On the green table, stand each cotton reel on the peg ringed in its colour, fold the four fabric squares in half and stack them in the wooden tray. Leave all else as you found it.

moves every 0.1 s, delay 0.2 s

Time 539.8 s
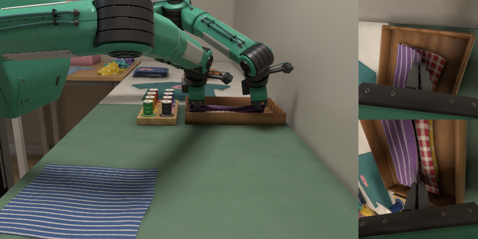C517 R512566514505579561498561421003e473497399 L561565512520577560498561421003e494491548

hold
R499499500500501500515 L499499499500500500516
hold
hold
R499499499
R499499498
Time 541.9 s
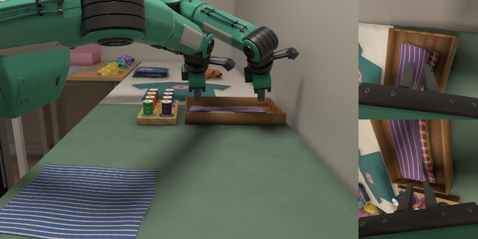C517 R511554506505579561497561421021e469491390 L561553504520577560498561421019e493487543

L499499500
hold
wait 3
R499498500 L498497499
R498496498 L498495497500500500503
R497492495 L497492495
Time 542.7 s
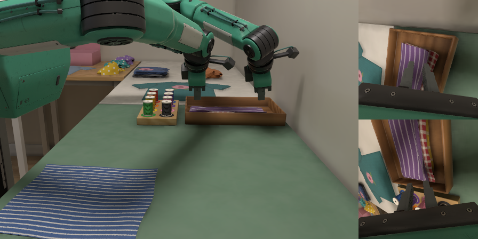C517 R511554506505579561497561421021e469491390 L561553504520577560498562421019e493487543

R497489492500499499503 L497489493
R496487488 L495487490500499500500e498495489
R493486484499498500500 L494486488499497500505
R491489478497494500500 L491488487497494500500
R489493473496491500505 L488493487495491501500
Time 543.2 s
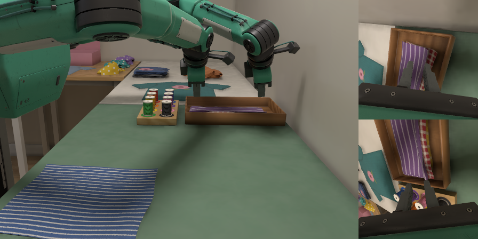C517 R510550502506579561498561421024e468489386 L560549501520578560498561421022e493485540

R488497468494489500500 L487497488494488501500
R487499466493487500500 L485499488493486501504
R486499465493486499500e492498484 L483500488493485501500
R487500465493486499504 L483500488493485500500
R489500464492486499500 L482499488492485500500
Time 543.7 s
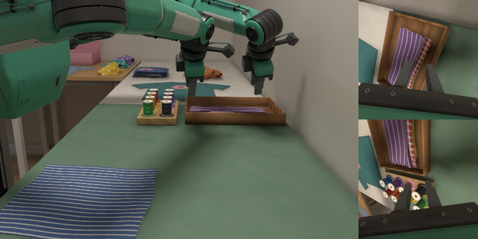C517 R505547487496584553513553416029e463488376 L554546494508583555513554417031e493485537

R489500464492486498500 L481499488492485499504
R489499465493486498500 L481500488493485499500e500501504
R489500465493486498504 L480500486493486499500e499500505
R490500465493486497500 L479500485493486499500e500503506
R490500466494487497500 L477500485493486499504e500503508
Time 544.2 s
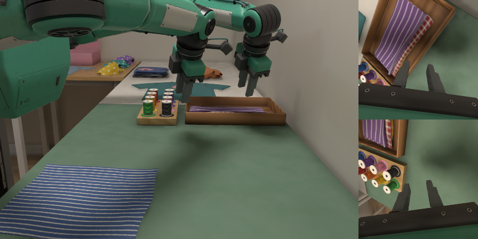C517 R498547465485592537539540417037e456486365 L543546486493591542540541418035e493485540

R489501466495488497500 L477501485494487498500e500502507
R487502466495488497504 L476501483494487498500e500502506
R487503466495488497500 L474502482495488498500e500502504
R487503467496488497500 L474503482496489498503e500502502
R487503468496489497500 L473503481496489498500e501502499
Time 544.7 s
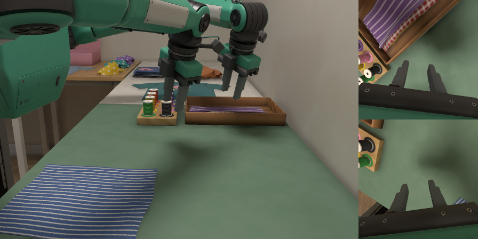C517 R492548447483595525559530425041e449485357 L532547478488595529560530426039e493486544

R487503469496490497503 L472503481496489498500
R486503469497489498500 L472503481496489498500
R486503468497489498500 L472503480496489498503
R486504469497490497500 L472504479497489498500
R487503470497490497500e478502483 L471504479497489498500e500499492
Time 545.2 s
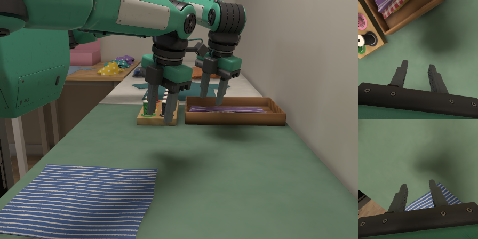C517 R485550429484598515575522438044e439486346 L517549468487597519576522438042e493486545

R488503470498489497500e478501484 L471503479497489498500e499497492
R487503470498489497504 L471503480497490497503
R487503470497490497500 L471503479497490497500
R488503471497490497500 L471503478497489497500
R488503472498489496500 L472503478497489497500
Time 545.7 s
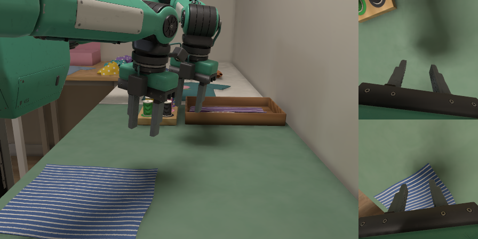C517 R478552411488599508588515454048e425488336 L501551456489599511588515454048e493485541

R488503472498489496503 L471503478497490497503e498495483
R488503472498490497500 L470502478497490497500
R488503473499490497500 L471503478498489497500
R489503476499491497500 L473503479498490497500
R490502479498492497500 L476502481498492497500
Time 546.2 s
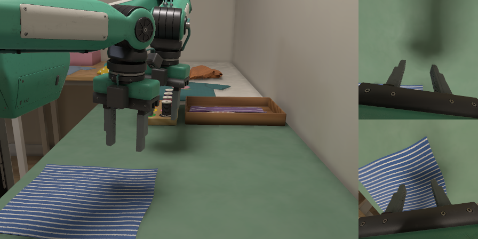C517 R471555395494600503596507473051e410493327 L484553443493600504596507473051e492482533

R492502482499492497500 L479502484498493498500
R493501485499494498500 L482502486499494498503e495496482
R494501488499495498500e486502497 L486501489499495498500e495495484
R495500491500496498503 L488500492499496499500
R497499495500498499500 L492500495499497499500
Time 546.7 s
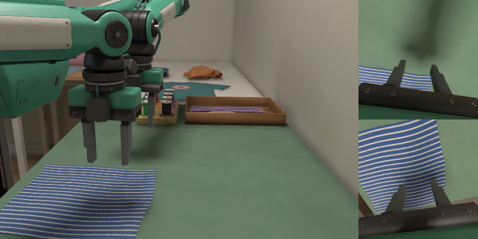C517 R466557383499600501599501488051e396497323 L472555433498600501599502488054e489480522

R498499497 L495500497
R499499499499499500500
hold
R499499501500500500500
hold
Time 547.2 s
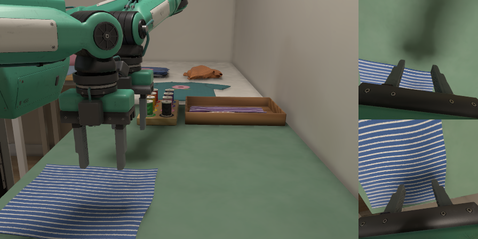C517 R465557380500600500600500493054e392498322 L468556430500600500600500493054e488479519

hold
hold
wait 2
R500499502 L500500503
R500499503
hold
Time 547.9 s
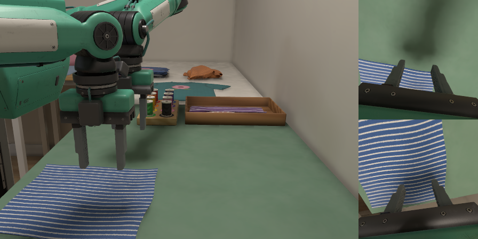C517 R465557380500600500600500493054e392498322 L468556430500600500600500493054e488479519

hold
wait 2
Re502490502
Re500481502
Re501481503
Re501482503
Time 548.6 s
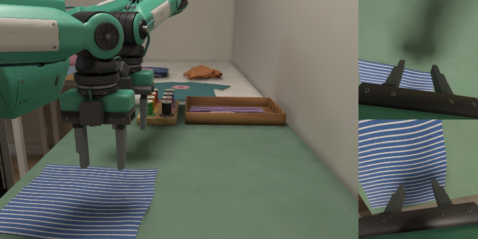C517 R465557380500600500600500493054e392496322 L468556430500600500600500493054e488480519

Re502482504
Re502480505
Re502478506
R500498501e503477507
Re503475508
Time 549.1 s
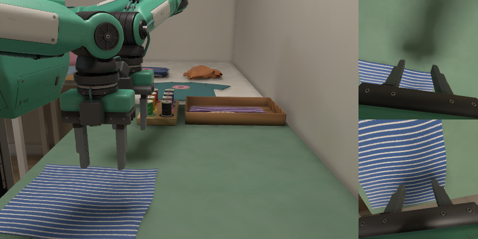C517 R465557380500600500600500493054e392485324 L468556430500600500600500493054e488480519

Re503476508
Re503484506
hold
hold
R499499501
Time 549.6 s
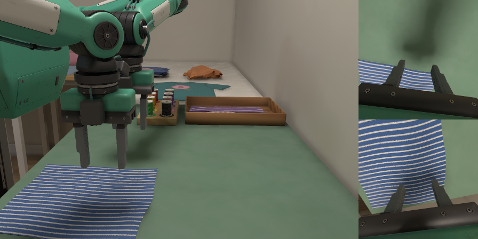C517 R465557380500600500600500492054e393473328 L468556430500600500600500493054e488479519

hold
Re503498500 Le500499498
R499500501e504495500 L499500501e501498497
Re505493500 Le501497497
Re506493500 Le501496497
Re507491499 Le502494497
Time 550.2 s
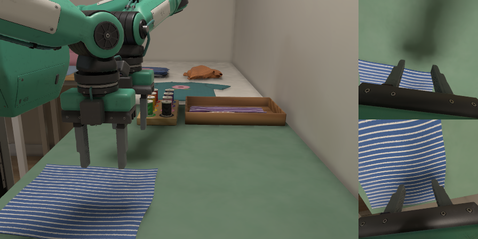C517 R465557380500600500600500492054e394472328 L468556430500600500600500493054e489479519

R500499501e508489499 Le502493496
Re509488500 Le502492496
Re509488500 Le502493496
Re509487500 L500500501e502492496
Re509487500 Le501492495
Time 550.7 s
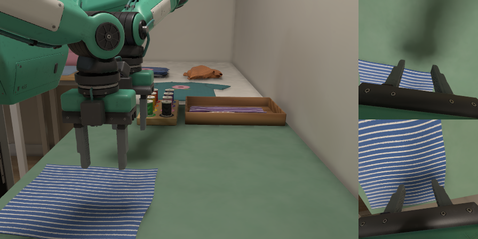C517 R465557380500600500600500493054e397466327 L468556430500600500600500493054e489474517

Re509487500 Le501492496
Re509488501 Le501493496
Re508489501 Le501494496
Re507491501 L500498502e501495497
R500498501e506493500 Le501496498
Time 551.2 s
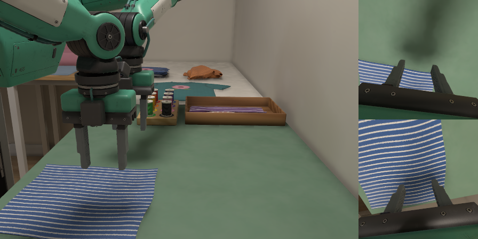C517 R465557380500600500600500492054e401459327 L468556430500600500600500493054e490469515

Re505495500 Le500498497
R499498501
hold
hold
L499498501
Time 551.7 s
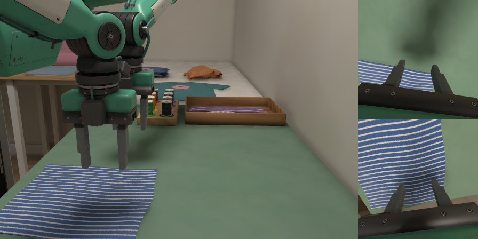C517 R465557380500600501600500493054e403456327 L468556430500600500600500493054e490467515

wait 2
R497499499 L498500498
R495500496e494508496 L495502495501500500500
R492503491e485516491 L492504491
R488506487e481522491 L489506487
R486508483e473527489 L486508483
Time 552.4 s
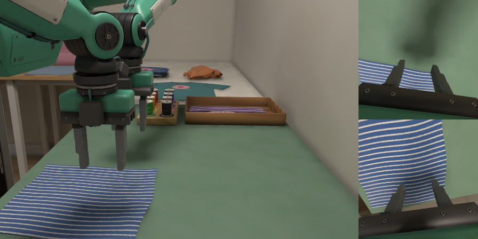C517 R464557380500600500600500492054e401457326 L468557429500600500600500493054e490467513

R485508481e469529490 L485508481
R484509479499500500500e469527492 L484509480
R485510479e470524494 L485510480
R485512481e476519497 L486512481
R486515483e480515498 L487515483
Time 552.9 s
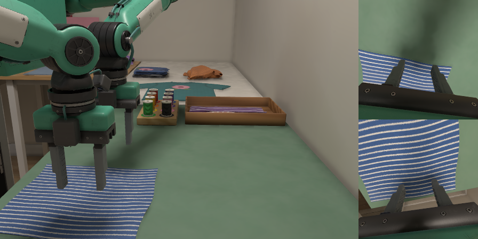C517 R457562370500600500600500493054e385472321 L460561419500600501600500493054e486471502

R490516488e488510498 L490516488
R494516493e496507499 L493517494e496521492
R497512497e501504500 L497512497e498521499
R498507499e501504500 L498507500e499517500
Le500510501
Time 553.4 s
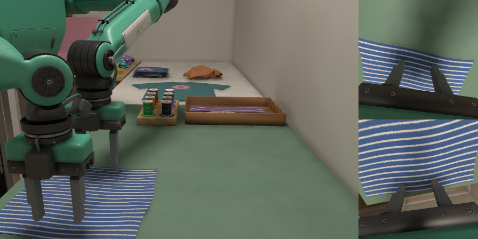C517 R451571361500600500600500493054e376479320 L454570411500600501600500493054e482479493

L499500501
hold
hold
R500499501 L499499501
R500502501 L498502501
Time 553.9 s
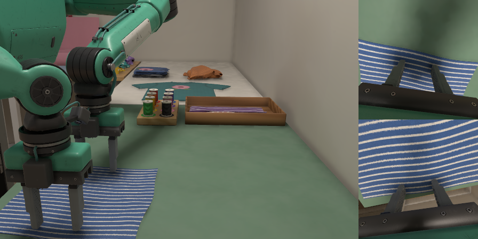C517 R450573361500600500600500493054e375480320 L454572410500600500600500493054e482484493

R500505501 L498505501
R500505501 L499505501
R499503501 L499503501
R499503501500500500497 L499503501
R499502501500500500496 L499502501
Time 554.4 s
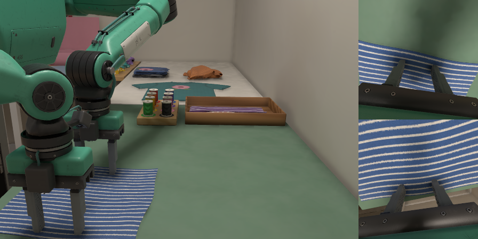C517 R451575361500600500600500493054e377480320 L454574410500600500600500493054e482485493

R499502501500500500509
hold
hold
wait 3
R499501501500500499492 L499502501500500499490
hold
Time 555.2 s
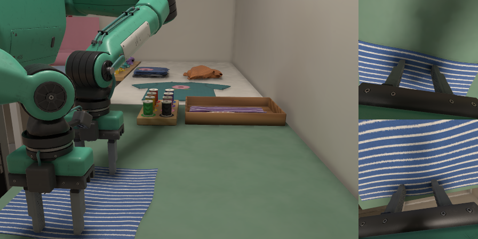C517 R451575361500600500600500493053e377480320 L454574410500600500600500493054e482485493

L500501501
R500502500
R500502500500500500490 L501502501500500500490
hold
R500501500
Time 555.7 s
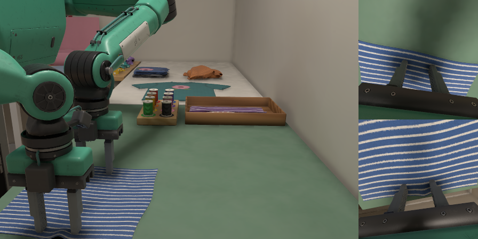C517 R450575361500600500600500493037e377480320 L453574410500600501600500493036e481485493

hold
R500501500500500499490 L501501501499500499492
R500502500
L501502502500500500500
R499501501
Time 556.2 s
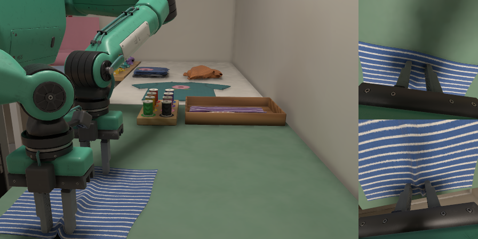C517 R451575361500600500600500493027e377480320 L453574410500600500600500493028e481485493

R499501501500500500490 L501502501500500500490
hold
R500502500
hold
R500501500500500499492 L499502502500500499491
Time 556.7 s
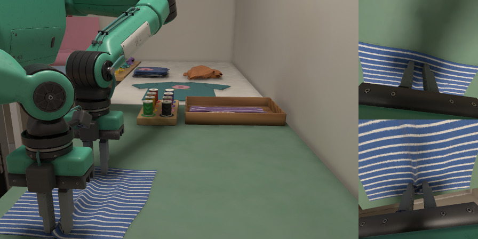C517 R450575361500600500600500493017e377480320 L454574410500600500600500493018e482485493

hold
R499502500 L500502501
hold
R499502500500500500495 L500502501500500500495
R499501500500500500495
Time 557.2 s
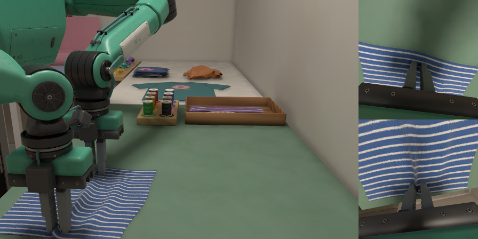C517 R451575361500600500600500493010e377480320 L453574410500600500600500493009e481485493

hold
R499502500
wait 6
R498501500
hold
hold
R498502500
L500501502
hold
L500502501
hold
hold
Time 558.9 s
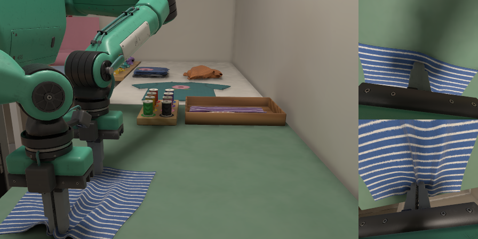C517 R451575361501600500600499493003e377480320 L453574410500600500600500493000e482485493

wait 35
L500497501
L500491501500500500530
L502488500500501500500
L503489499499501500540
L502494499499501500533
L500498500500500500500
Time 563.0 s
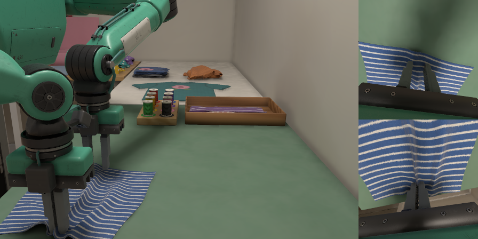C517 R451575361501600500600499493003e377480320 L454571410500600500600500492034e482484493

hold
hold
L499501501
L499502501
L499503501
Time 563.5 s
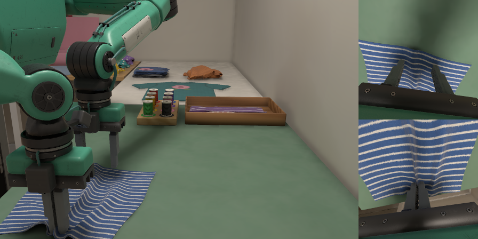C517 R451575361501600500600499493003e377480320 L455570410500600500600500492056e482483493

L499505501
hold
hold
hold
L500501500
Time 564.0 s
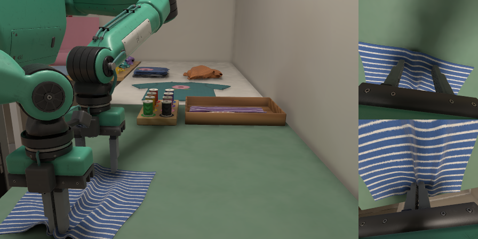C517 R451575361501600500600499493003e377480320 L454572410500600500600500492056e482485493

L499506501
L499508501
L499505501
L499502501
hold
hold
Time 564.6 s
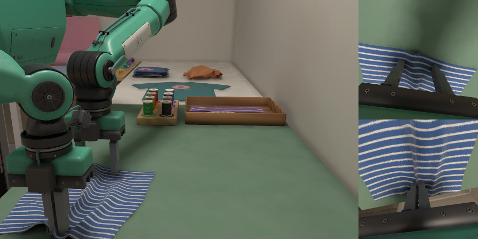C517 R451575361501600500600499493003e377480320 L454574410500600500600500492056e482486493

hold
hold
hold
L499502501500500500492
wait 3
L500502501500500500491
hold
hold
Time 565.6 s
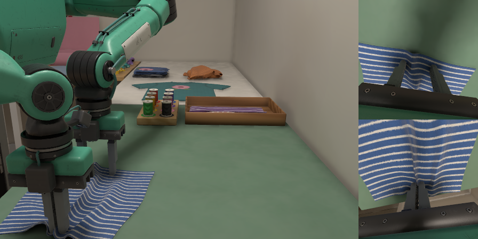C517 R451575361501600500600499493003e377480320 L454574410500600500600500492041e482486493

hold
L500502501500500500492
hold
L499502501
hold
L499502501500500500490
hold
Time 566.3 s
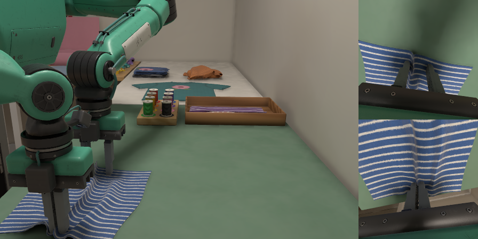C517 R451575361501600500600499493003e377480320 L454574410500600500600500492033e481486493

hold
hold
L499502501499500500492
hold
hold
hold
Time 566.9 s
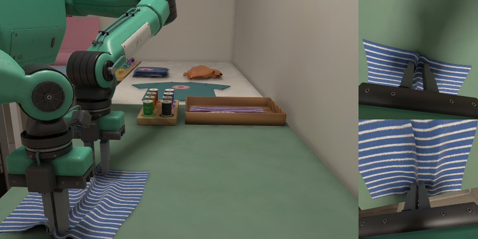C517 R451575361501600500600499493003e377480320 L454574410500600500600500492018e482486493

L500501501500500500491
L500502501
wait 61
R498499500500500501497 L500499501500500500497
R498498500 L500498501
R499498501 L500498502500500500497
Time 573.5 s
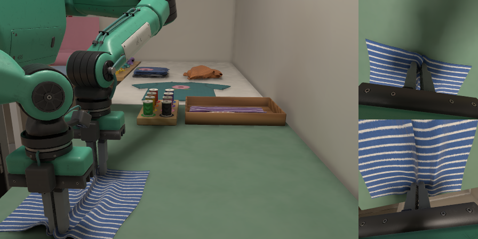C517 R451574361501600500600499493003e377480320 L454574410500600500600500492008e482486493

L499498502
hold
hold
hold
hold
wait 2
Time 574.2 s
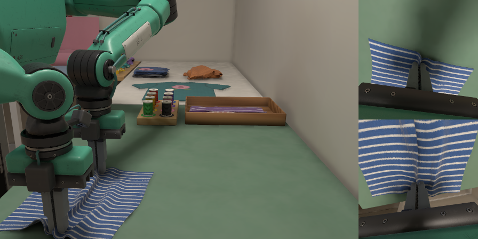C517 R450574361500600500600500493003e377480320 L454574410500600500600500492003e482486493

hold
R499497501500501500500 L499497501
R499496501 L499495501
R499493501 L499492501
R499489501 L499489501
R500485501 L500486501
R499482501 L500482501
R499478501 L499478501
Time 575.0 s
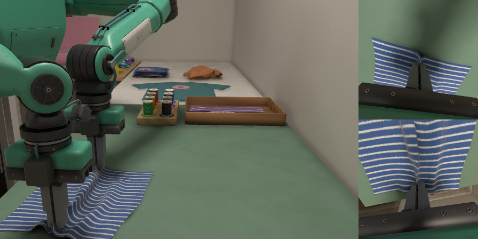C517 R450571361500600500600500492003e375480320 L454570410500600500600500492003e482484494

R499474501 L499475501
R499472501499500501500 L499472501
R499470501 L499470501e500483501
R499469501 L499469501e499482499
R499469501 L499470501e499484500
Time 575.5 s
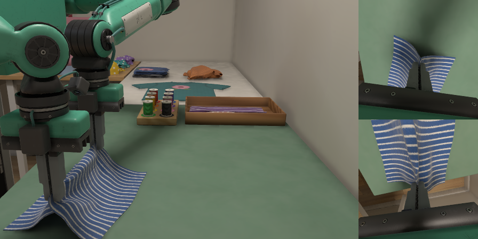C517 R450559361500600500600500492003e371479320 L454558410500600500600500492003e483478495

R499469502 L500469501
R500470503 L501469502
R502470506500501500500 L503470505
R504472509500502501500 L506472509501501500500
R506477514500503501500 L512477514501503501500
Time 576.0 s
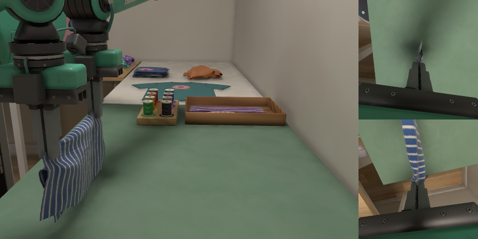C517 R451542361499600500600501492003e368479320 L455541410500600500600500492003e483468497

R509482519501504501500 L516483518501504501500
R511488523501505501500e527487502 L519489521501505501500
R512493524500505501500e528484502 L520493523501505502500
R513496525500505501500e530486503 L520496523501505502500
R513498525501505502500e531491504 L520498523501505501500
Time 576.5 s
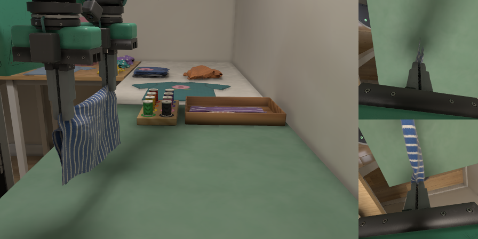C517 R455531369497600500599503486003e378474320 L462530417499600502599501486003e487463506

R512499525501505502500e529492504 L520499523501505501500
R512498524501505501500e528490506 L520499523501505501500
R512498525501505501500e530491508 L520499523502505501500
R512498525500505501500 L521498524502505501500
R512498525501505501500 L521499523501506501500
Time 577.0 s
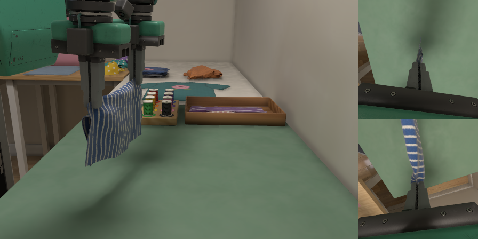C517 R463530382494600502597506476003e394468323 L474529429496600504597505477003e491464519

R512498525501505501500 L520499523501506501500e503501519
R512498525501505502500 L520498523501505501500e502498517
R512498525501505502500 L521497522501505501500
R513498526501505501500 L521498522502505501500
R513498526501505501500e527493514 L520499522502505501500
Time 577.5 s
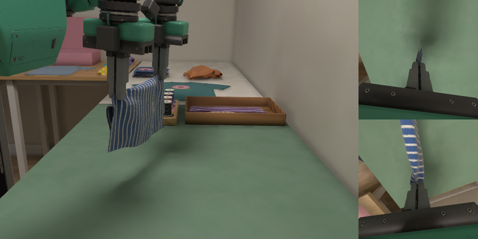C517 R470530395491600504594509467003e410464328 L487529442494600507594508467003e493464531

R512498525501506501500e526491516 L520499522501505501500
R512498525501505501500e525496515 L520498523501505501500
R511498524501505501500e524499515 L518498521501505501500
R510499522501504501500e521497514 L517498519501504501500
R509499519501504500500 L515499516502504501500
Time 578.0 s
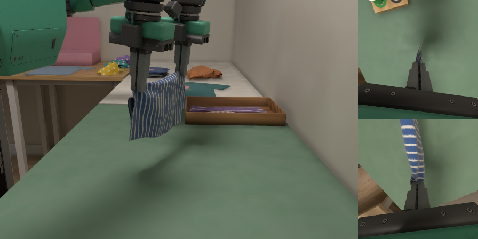C517 R479529410489599506590513458003e427460337 L500529454492599510590511457003e494465542

R507498516500503500500 L512499514501503500500
R505498513500502501500 L509499511501503500500
R504499511501502501500 L507499509
R503499507 L504499506500501500500
R502499504500501499500 L502498504500501500500
